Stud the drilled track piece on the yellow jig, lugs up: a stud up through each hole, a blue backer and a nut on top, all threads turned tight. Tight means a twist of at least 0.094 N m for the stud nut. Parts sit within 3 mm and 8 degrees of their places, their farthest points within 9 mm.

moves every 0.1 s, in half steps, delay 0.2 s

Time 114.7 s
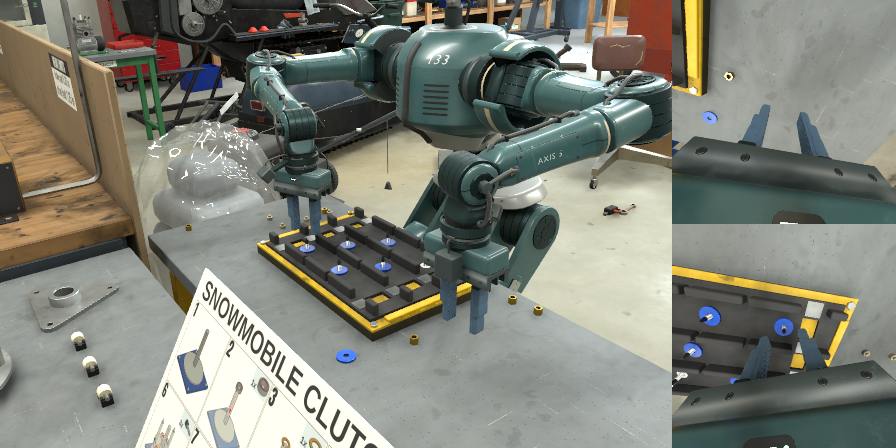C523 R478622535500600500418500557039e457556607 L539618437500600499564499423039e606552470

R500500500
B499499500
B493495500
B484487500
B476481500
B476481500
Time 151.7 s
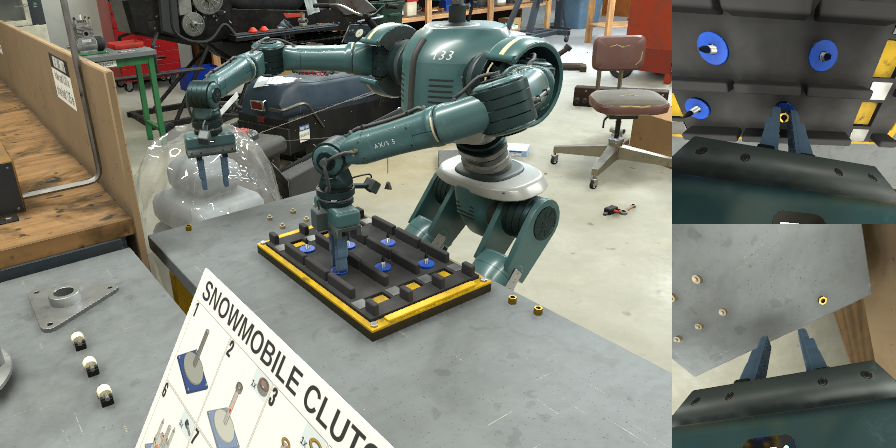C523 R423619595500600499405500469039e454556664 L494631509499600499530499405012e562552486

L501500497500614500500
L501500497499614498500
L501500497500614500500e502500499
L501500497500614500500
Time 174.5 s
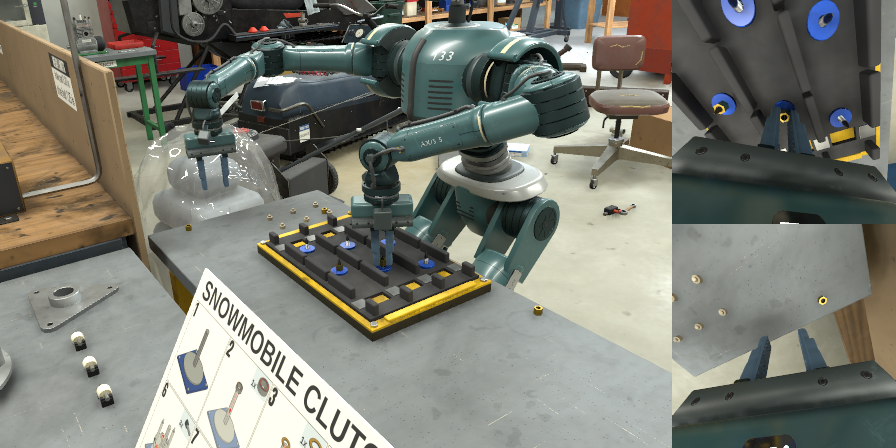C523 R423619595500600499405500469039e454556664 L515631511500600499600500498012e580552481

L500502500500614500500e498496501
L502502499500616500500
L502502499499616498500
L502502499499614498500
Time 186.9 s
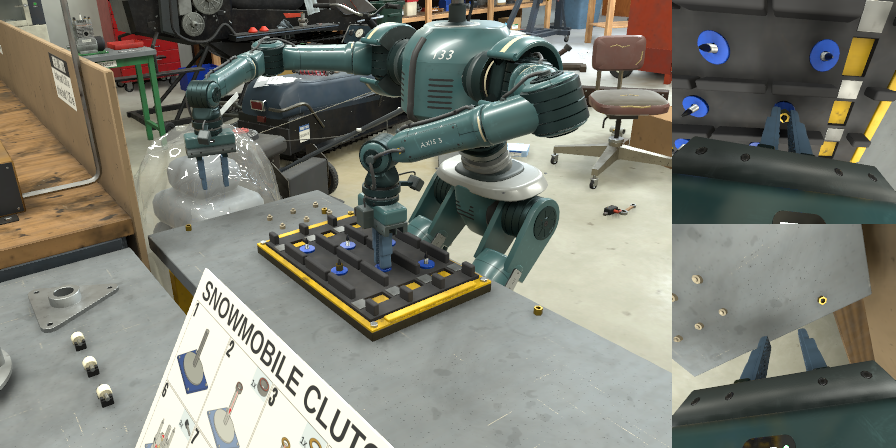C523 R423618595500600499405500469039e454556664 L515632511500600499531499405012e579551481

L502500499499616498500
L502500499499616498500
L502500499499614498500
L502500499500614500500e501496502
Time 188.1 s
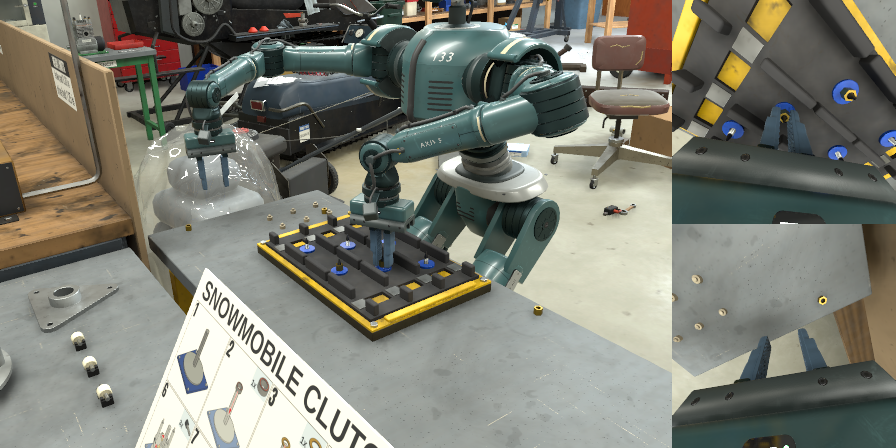C523 R423618595500600499405500469039e454556664 L515632511500600499413500550012e579551481

L499500498500614500500e498498501
L499500498500604500500
L499500498500588500510
L500500500500554500507
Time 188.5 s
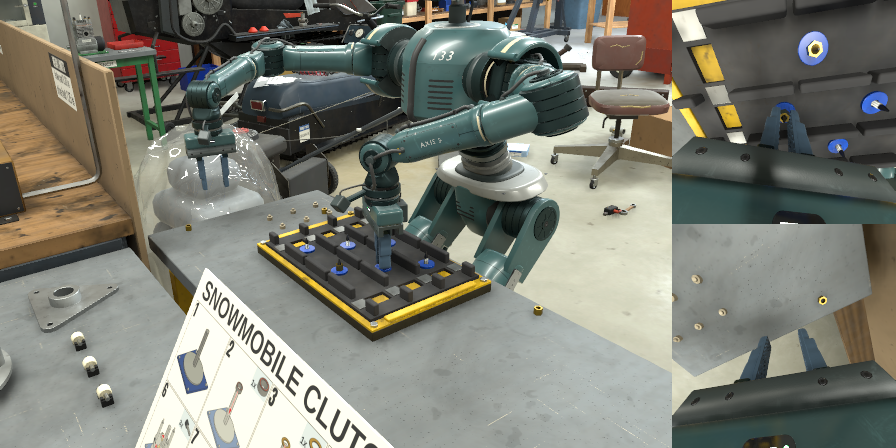C523 R423619595500600499405500469039e454556664 L515632511500600500487500599012e579551481

L500500500500512500500
L500500500500466500500
L500500500500430500500e498496501
L500500500498404501500
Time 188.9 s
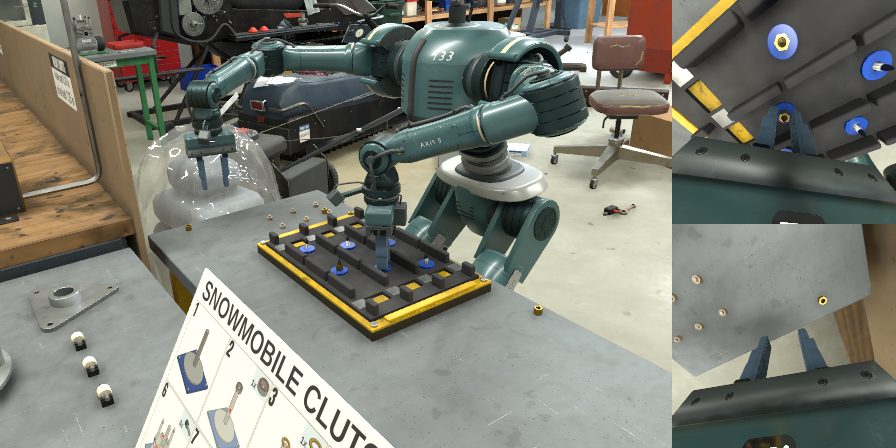C523 R423618595500600499405500469039e454556664 L515632511500600499515501599019e579551481

L500500500498392501500
L500500500500386500500e500500500
L500500500500384500500
L500500500500386500500
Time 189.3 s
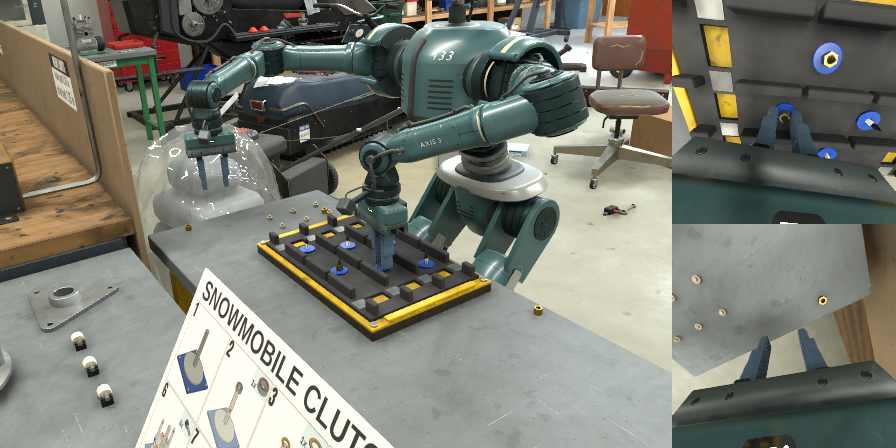C523 R423618595500600499405500469039e454556664 L515632511500600499448501585019e579551481

L500500500500386500500e500500500
L500500500500386500500
L501500502500384500500
L500502500500384500500e498498501
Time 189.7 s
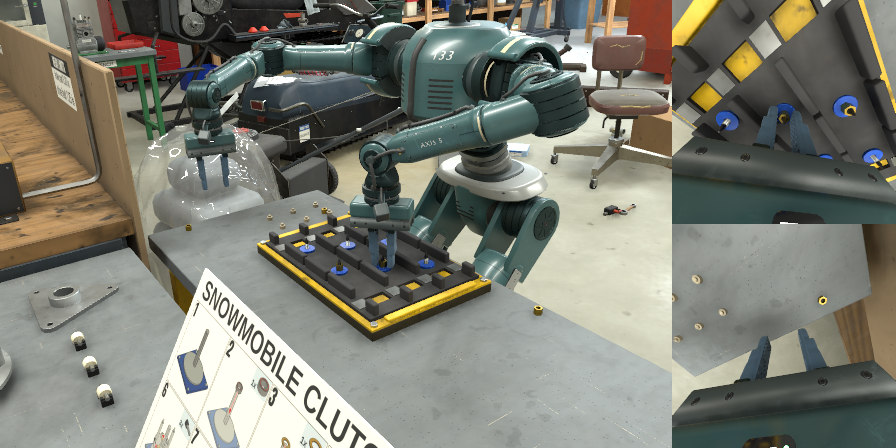C523 R423618595500600499405500469039e454556664 L515632511500600499402500519019e579551481

L500500500500386500500
L500500500500386500500
L500500500500384500500e500500500
L500500500500384500500
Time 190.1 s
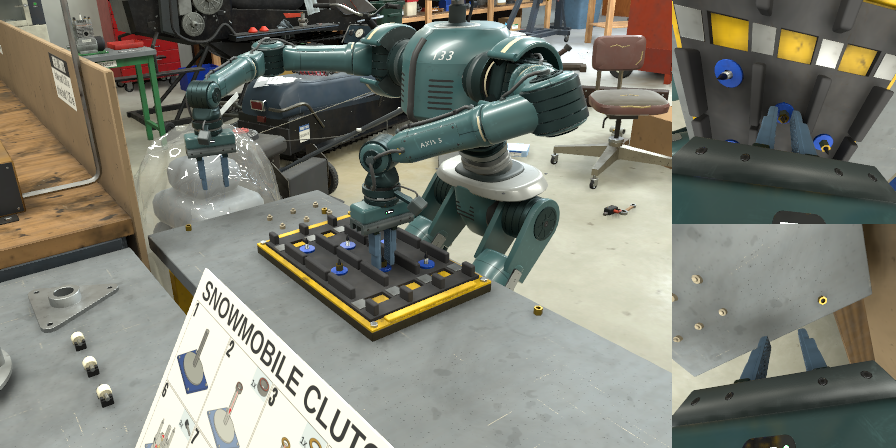C523 R423619595500600499405500469039e454556664 L515632511500600499420499440019e579551481

L500500500500384500500
L500500500500386500500e498500501
L500500500500386500500
L500500500500384500500
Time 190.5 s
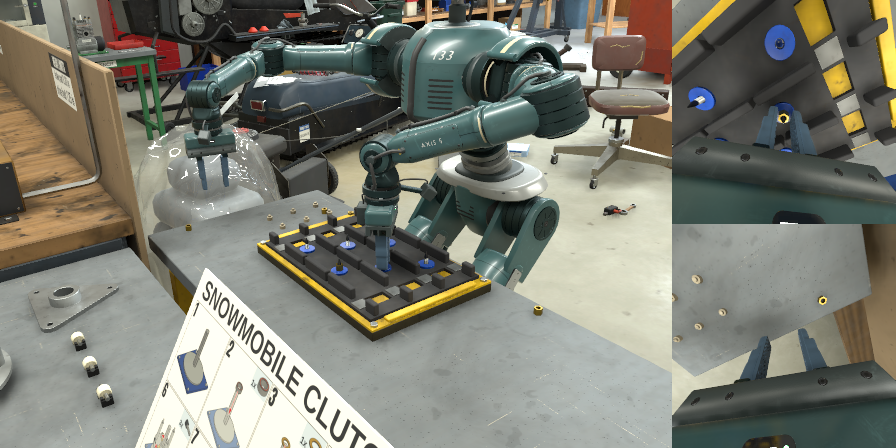C523 R423618595500600499405500469039e454556664 L515632511500600499491499400019e579552481

L500500500500384500500e500500500
L500500500500386500500
L500500500500386500500
L500500500500384500500e500500500
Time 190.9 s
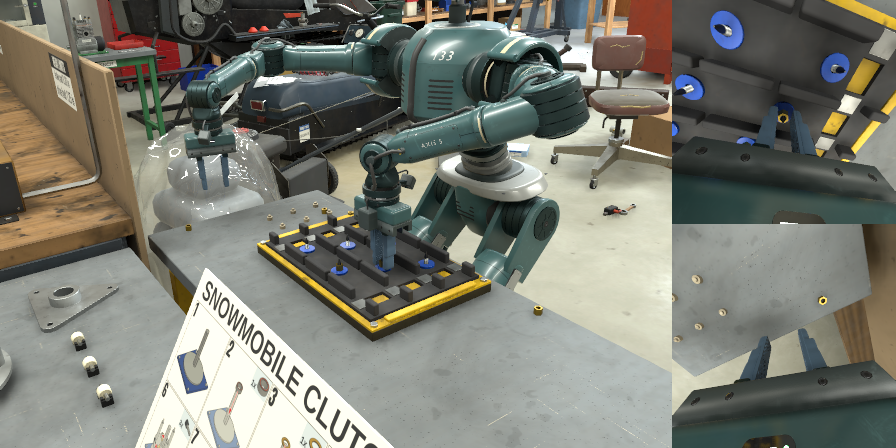C523 R423618595500600499405500469039e454556664 L515632511500600499560499420019e579552481

L500500500500388500500
L500500500500398500500
L500500500500412500500
L500500500500446500500e498496501
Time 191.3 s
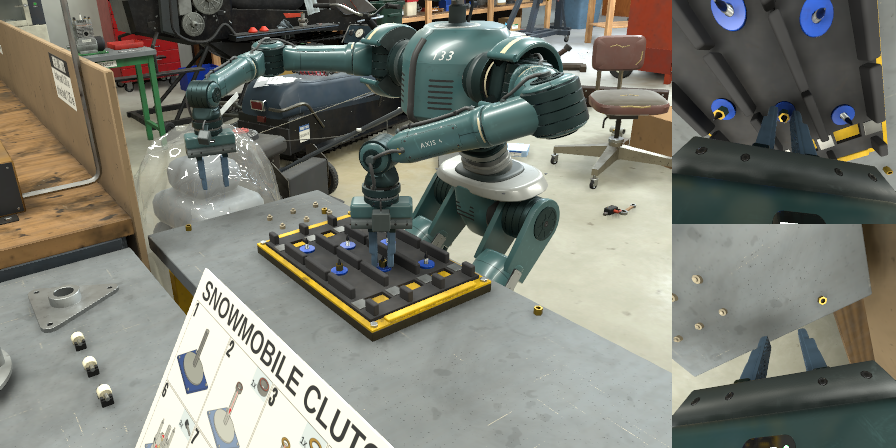C523 R423618595500600499405500469039e454556664 L515632511500600499600500490019e579552481

L500500500500480500500
hold
L500500500500500500487
hold
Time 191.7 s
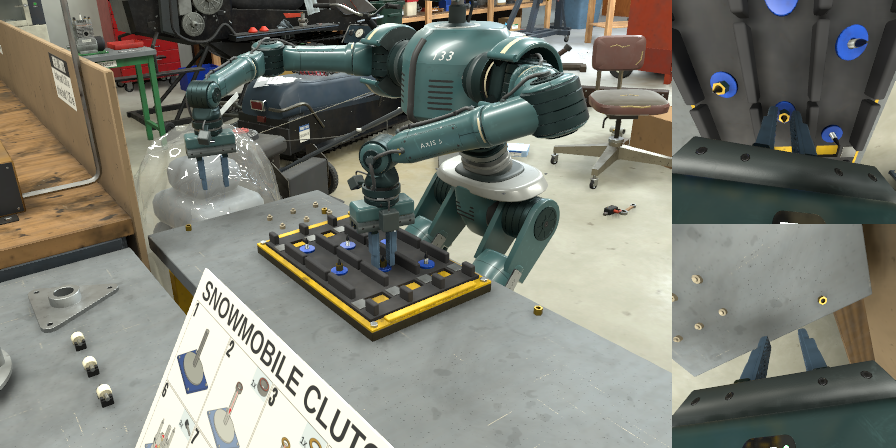C523 R423619595500600499405500469039e454556664 L515632511500600499595500532019e579552481

hold
hold
hold
hold
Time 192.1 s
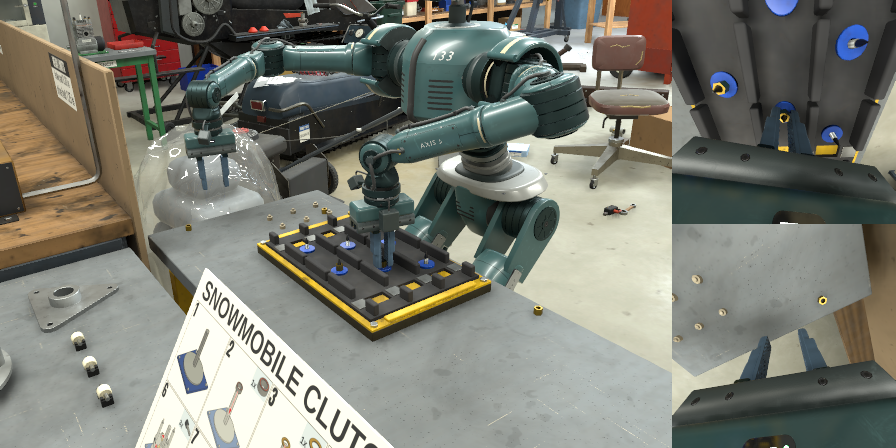C523 R423618595500600499405500469039e454556664 L515632511500600499595500532012e579552481

L500500500500536500500
L500500500500572500500
L500500500500596500500
L500500500500608500500e498496501
L501500502500614500500
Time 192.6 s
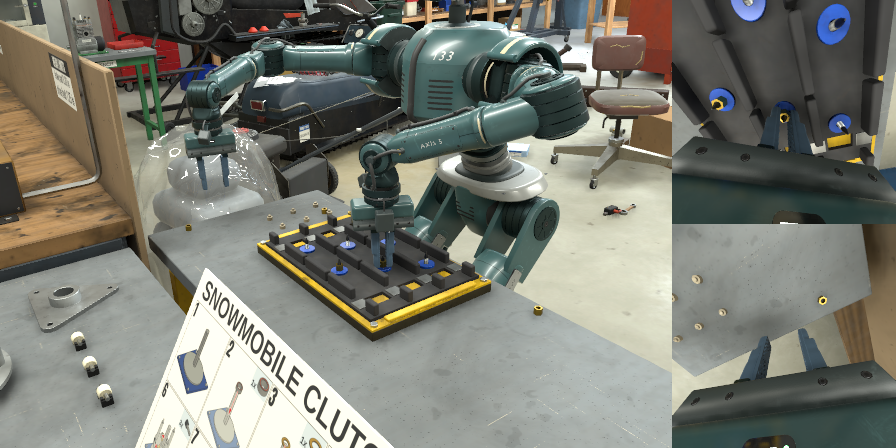C523 R423618595500600499405500469039e454556664 L515632511500600499600500499012e579552481

L501500502500614500500
L503500501501614497500e500494500
L502500499501614497500
L502500499499616498500
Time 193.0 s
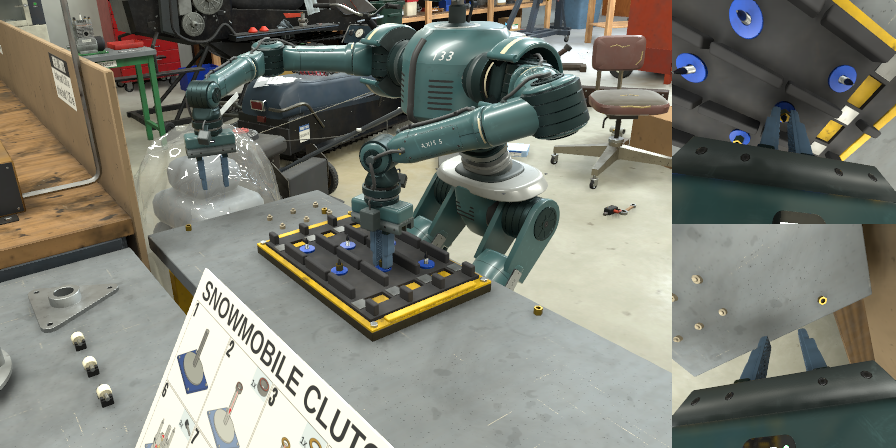C523 R423619595500600499405500469039e454556664 L515632511499600499567500426012e579552481

L502500499500616500500e502496499
L502500499500614500500
L502500499499614498500
L502500499499614498500
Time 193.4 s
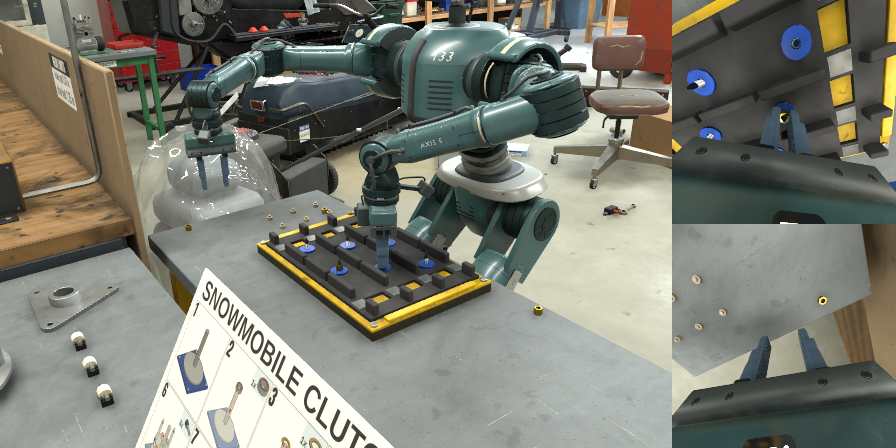C523 R423618595500600499405500469039e454556664 L515632511499600500490500401012e579552481

L502500499499614498500e500494500
L502500499500614500500
L501500497500616500500
L501500497500616500500e500494500
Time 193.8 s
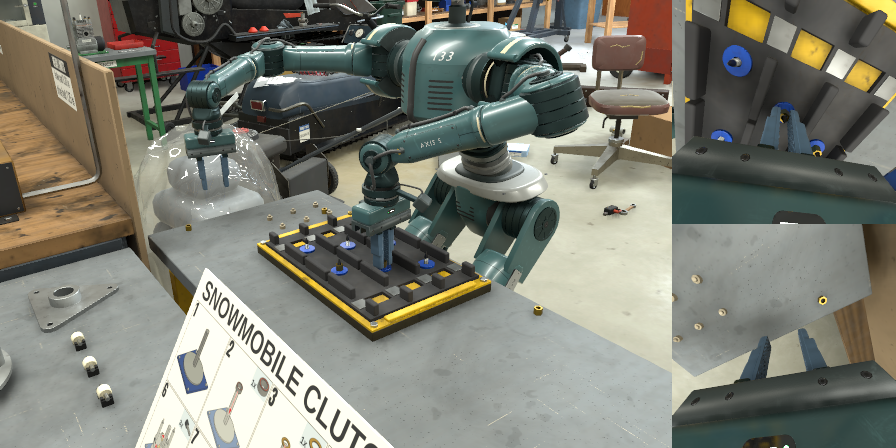C523 R423619595500600499405500469039e454556664 L515632511500600499420499440012e579552481

L501500497500616500500
L501500497500614500500
L501500497500614500500
L501500497498616501500e498496501
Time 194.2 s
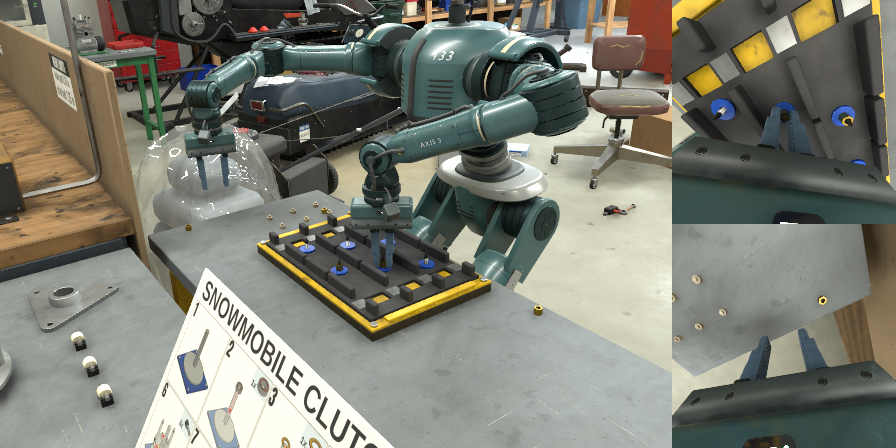C523 R423618595500600499405500469039e454556664 L515632511500600500400500509012e579551481

L499500498498614501500
L499500498500606500500
L499500498500590500500
L502500499500556500500
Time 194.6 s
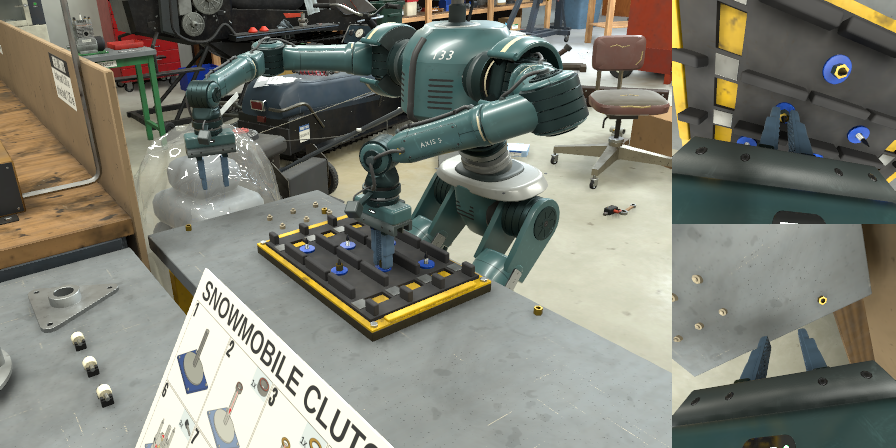C523 R423618595500600499405500469039e454556664 L515632511500600499446501584013e579551481

hold
hold
hold
L500500500500500500510
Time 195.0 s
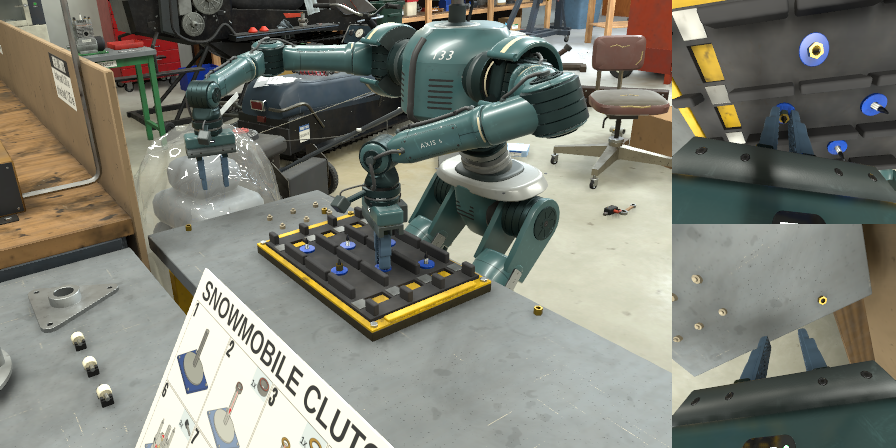C523 R423619595500600499405500469039e454556664 L515632511500600499477500597014e579552481

L502500499500500500507
hold
L500500500
hold
hold
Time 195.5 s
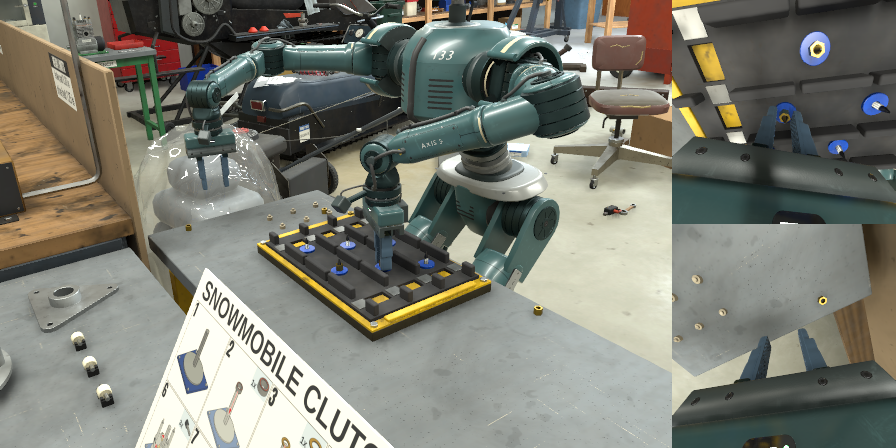C523 R423618595500600499405500469039e454556664 L516632511500600499477501597021e579552481

hold
L500490500e501488502
L500476500
L505462497499492498500
L516460492499480498500
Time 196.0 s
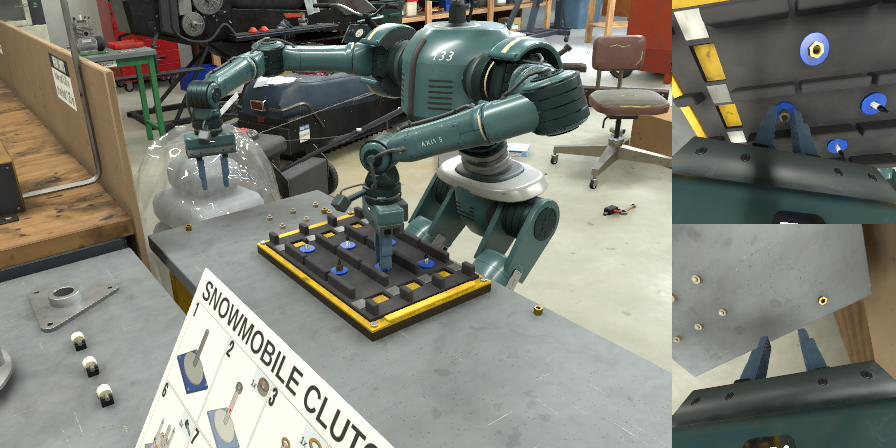C523 R423619595500600499405500469039e454556664 L515631511500600499477500597021e579551481

L537474480500456500500
L557488470500432500500
L573498462500414500500e586512498
L578500460498404501500e599516503
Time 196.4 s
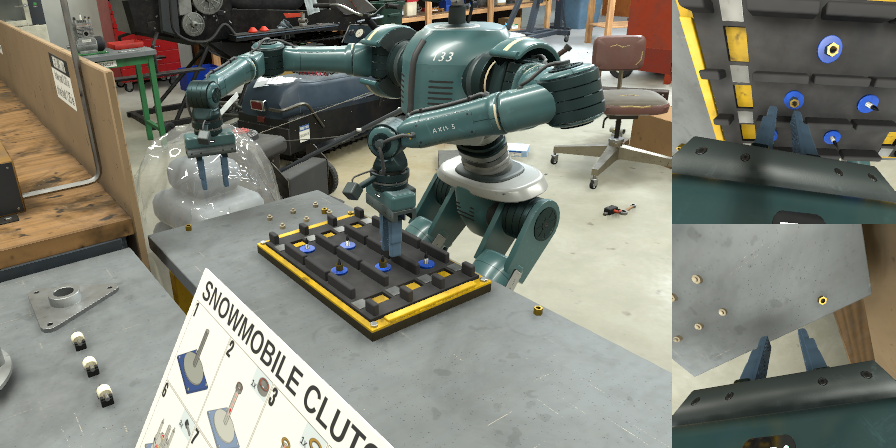C523 R423619595500600499405500469039e454556664 L521624508500600499455501589021e585548480

L582500458498400501500e605520511
L582500458500398500500e603526519
L582498458500398500500
L582500458500400500500
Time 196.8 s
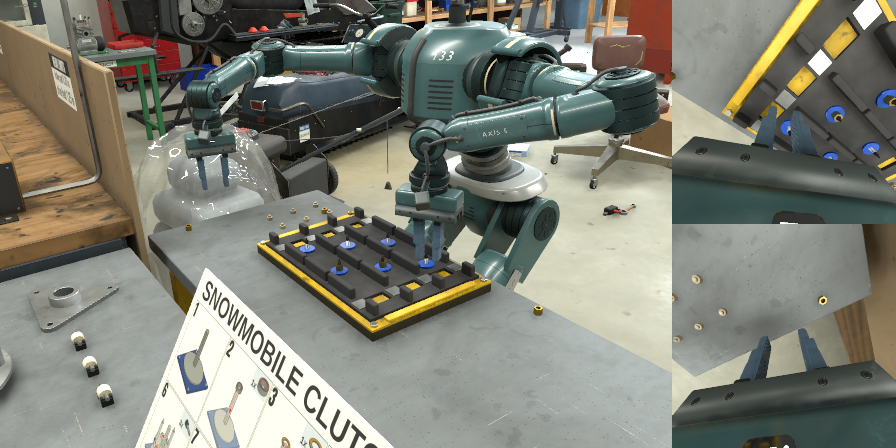C523 R423619595500600499405500469039e454556664 L538624499499600499408500539021e606552481

L582500458500400500500
L581500456499400498500
L584500457499398498500
L582500458500400500500
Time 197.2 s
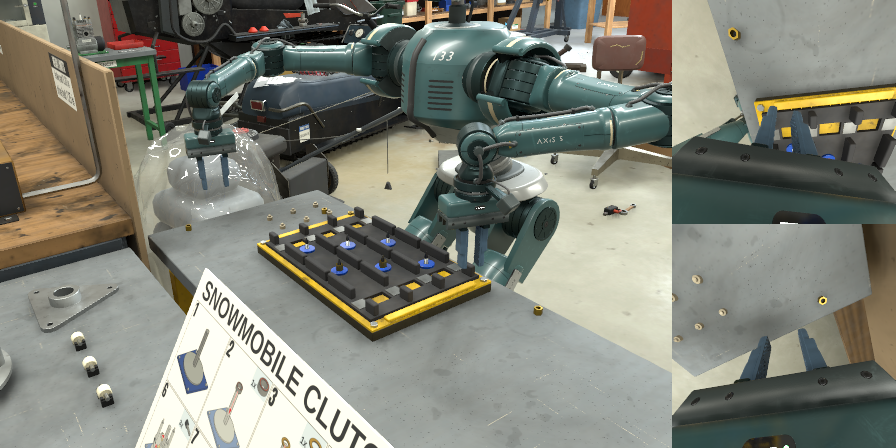C523 R423618595500600499405500469039e454556664 L553624491499600499403499476021e628560488

L580504459500402500500e564540558
L574514460500408500500
L556536468500430500500
L537552480499454498500
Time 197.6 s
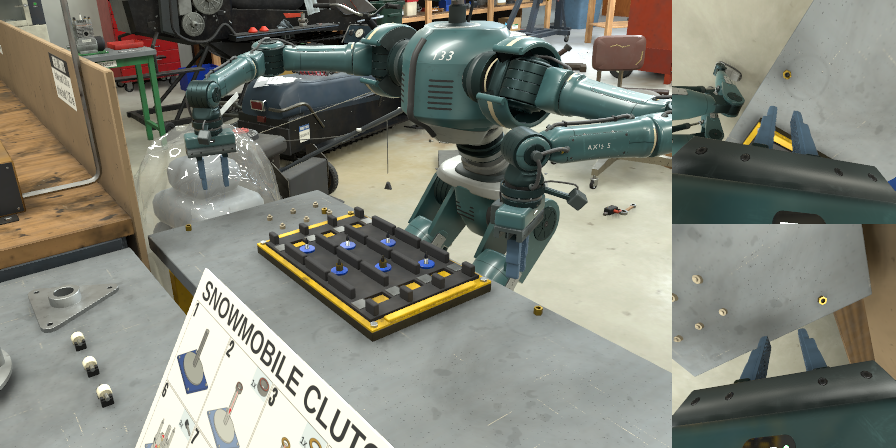C523 R423618595500600499405500469039e454556664 L572624481500600499452499412021e644568500

L520550490499476498500
L507536496
L502520499
L498508501
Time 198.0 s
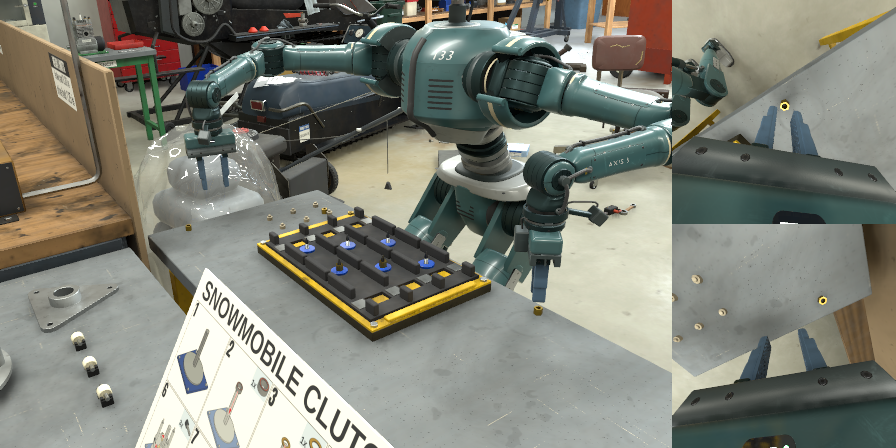C523 R423619595500600499405500469039e454556664 L579633478500600499479499402021e649570506

L498504501
Le501508502
hold
hold
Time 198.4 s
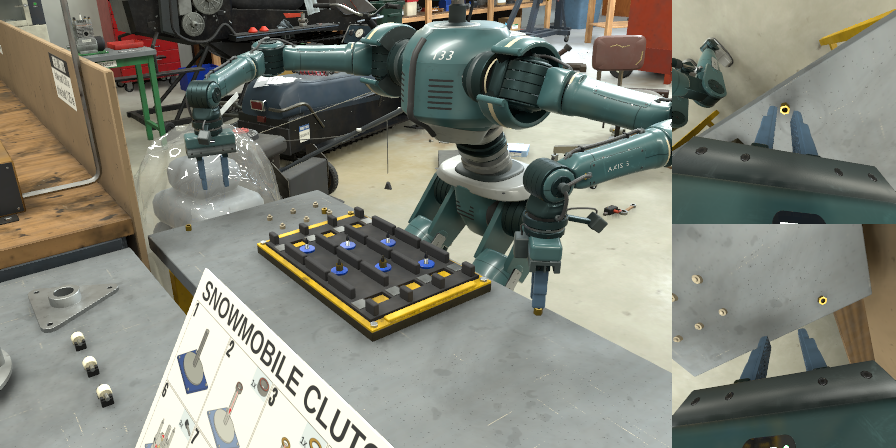C523 R423619595500600499405500469039e454556664 L579636478500600499480499402021e649570505

hold
L502500499503498501500
L502502499
L502506499
L502512499500498500500
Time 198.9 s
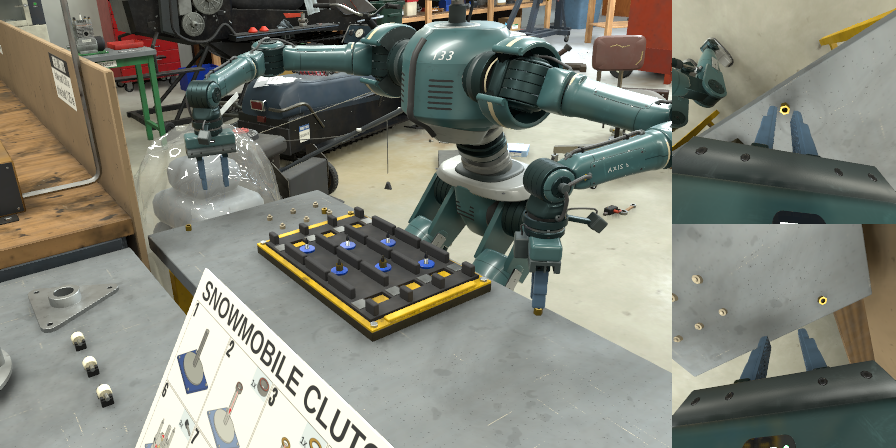C523 R423618595500600499405500469039e454556664 L579636478500600499480499402021e649571506

L502518499
L502520499500498500500
L500516500e494486492
L500508500e496482493
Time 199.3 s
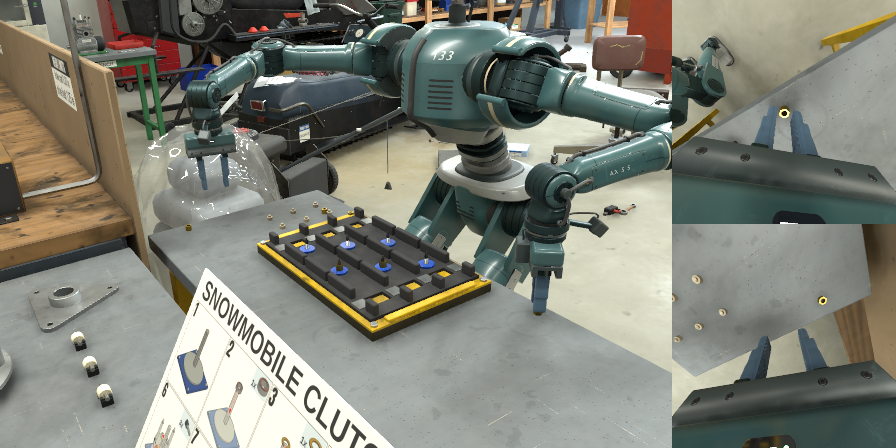C523 R423618595500600499405500469039e454556664 L580638477500600500481500402021e649571505

hold
L500500500
hold
L500500500500500500479
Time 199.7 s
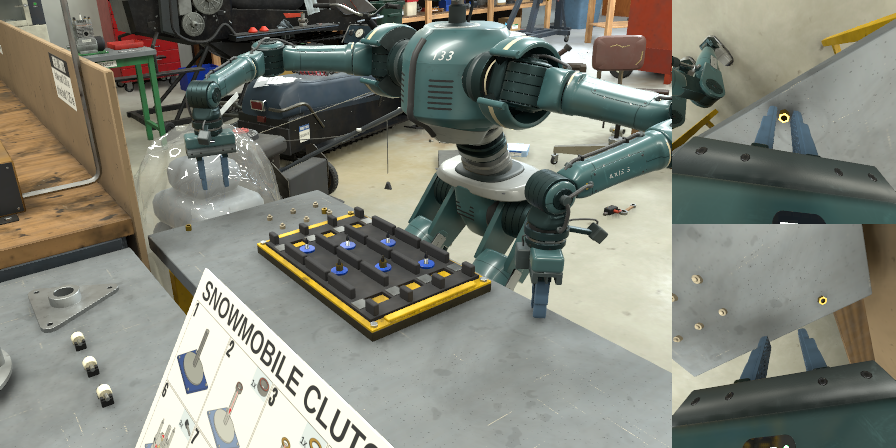C523 R423619595500600499405500469039e454556664 L580640477500600500482500402021e648568504

hold
hold
hold
hold
hold
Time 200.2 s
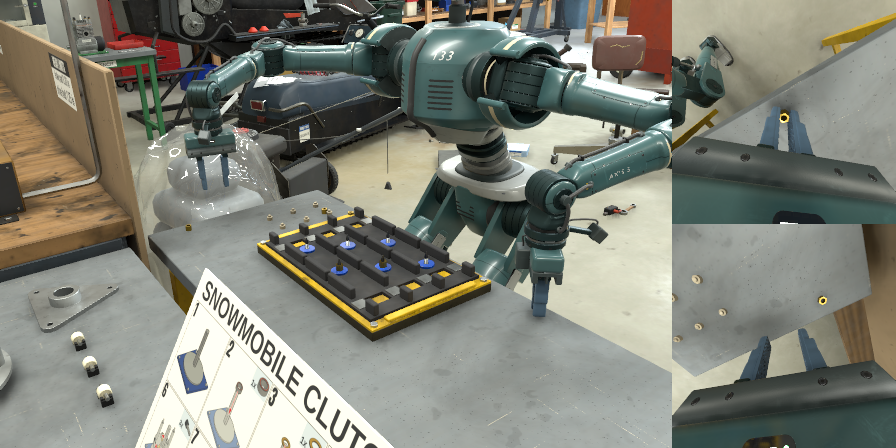C523 R423618595500600499405500469039e454556664 L580640477500600500482500402012e648568504

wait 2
L496490502500494500500
L490476507500486500500
L475450521500462500500
L459430534500436500500
L446430544500414500500e468498471
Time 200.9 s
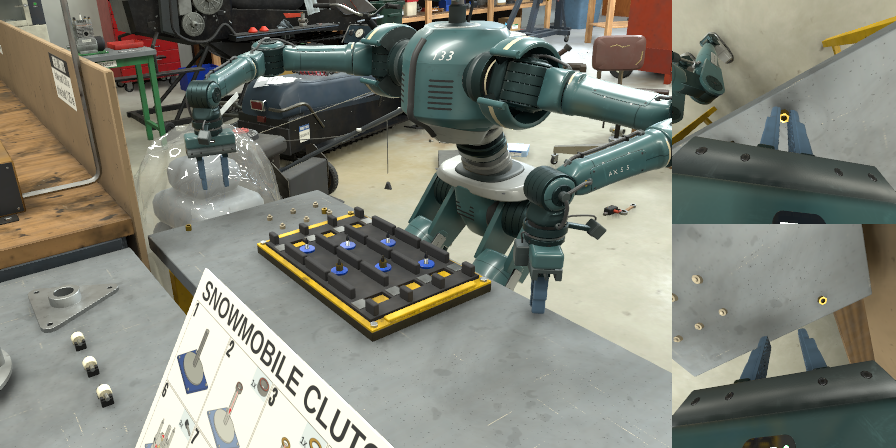C523 R423618595500600499405500469039e454556664 L579638478500600500486500401012e648568504

L438446550502402499500
L434470552502396499500
L434490552502394499500
L434500552500394500500
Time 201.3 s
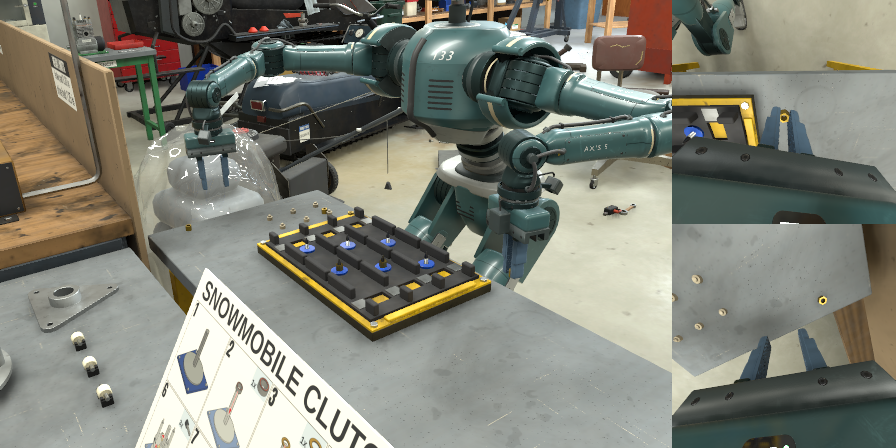C523 R423618595500600499405500469039e454556664 L568625486500600499542499409012e643567499

L435502554501396502500
L435500554501396502500
L436500551501394502500e412466465
L436500551500396500500e408462467
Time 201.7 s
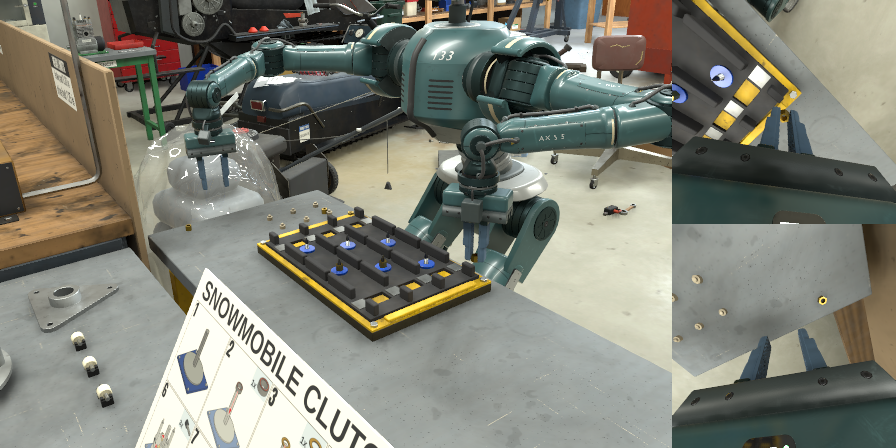C523 R423618595500600499405500469039e454556664 L554623498500600499593499463012e628560488

L440500547500402500500e408468476
L454502538500422500500e426480485
L467502527501444502500e452488492
L483502515501470502500
